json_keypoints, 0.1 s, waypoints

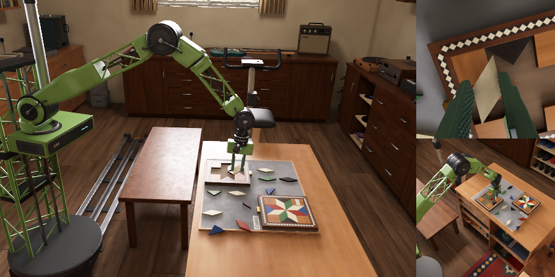R 977 122 56, -4 -14 -99, -97 -24 7, 30. Base. Camera 1244 -1198 831, -27 87 -42, 95 30 2
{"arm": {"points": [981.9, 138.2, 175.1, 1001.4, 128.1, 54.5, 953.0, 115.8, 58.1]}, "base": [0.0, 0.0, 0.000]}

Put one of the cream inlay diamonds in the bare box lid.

{"arm": {"points": [955.9, 144.4, 173.8, 968.6, 121.6, 54.4, 922.6, 123.3, 58.1]}, "base": [0.0, -0.1, 0.000]}
